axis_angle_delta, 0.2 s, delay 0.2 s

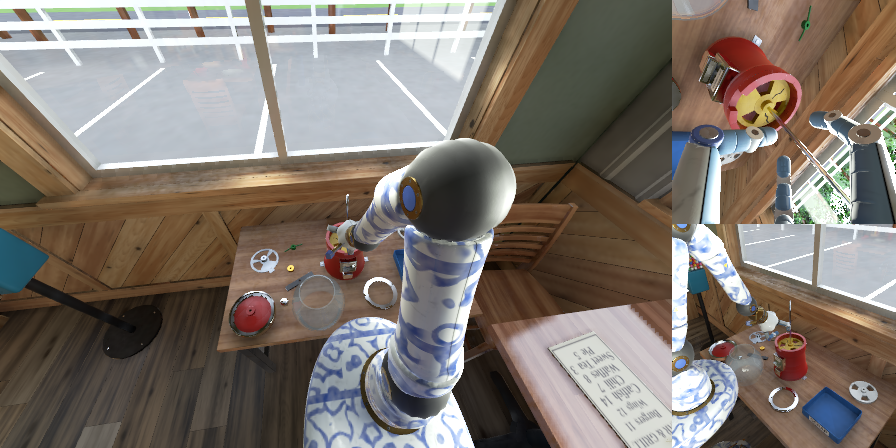R 500 52 272, 65 8 -76, 75 8 65, 50, tips 0 -17 134, 36 21 147, -36 20 146. Base. Head -7 49. Camera 18 141 882, 66 -8 -75, -12 -99 0

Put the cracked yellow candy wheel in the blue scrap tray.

position: 0.7 -1.5 -5.3; rotation: -0.04 -0.13 -0.99 5.9; gripper: 5.0; thumb: 0.0 0.0 0.0; index: 0.0 0.0 0.1; middle: 0.0 0.0 0.0
base: 0.0 0.0 0.0
